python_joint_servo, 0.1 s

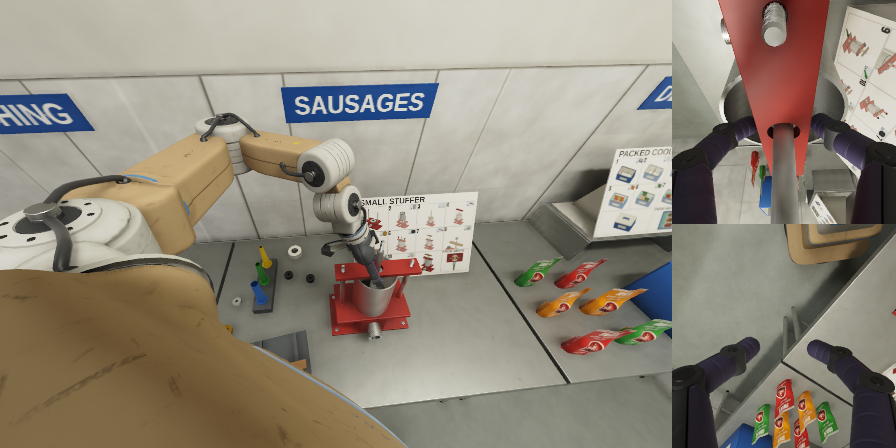R joints 142 46 -123 132 -72 30 90, 292 -301 401, 0 0 -100, 17 99 0, 40, tips 0 -29 146, 0 28 146. L joints 81 44 -86 125 -71 -20 31, 378 178 260, 29 -29 -91, 70 71 0, 44, tips 0 31 145, 0 -30 146. Torso joints 658. Base. Head 40 45. Camera 77 52 730, 54 46 -71, 65 -76 0
right.servo_j([2.478, 0.799, -2.138, 2.304, -1.265, 0.524, 1.577])
right.gripper.move(0.040)
right.move_thumb(0.000, -0.029, 0.146)
right.move_index(0.000, 0.028, 0.146)
left.servo_j([1.416, 0.774, -1.501, 2.176, -1.233, -0.353, 0.535])
left.gripper.move(0.044)
left.move_thumb(0.000, 0.031, 0.145)
left.move_index(0.000, -0.030, 0.146)
torso.move(0.658)
base.move(0.000, 0.000, 0.000)
head.move(0.706, 0.787)

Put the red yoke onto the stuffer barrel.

left.servo_j([1.417, 0.774, -1.501, 2.178, -1.233, -0.354, 0.536])
left.gripper.move(0.054)
left.move_thumb(0.000, 0.036, 0.145)
left.move_index(0.000, -0.035, 0.146)
head.move(0.706, 0.788)
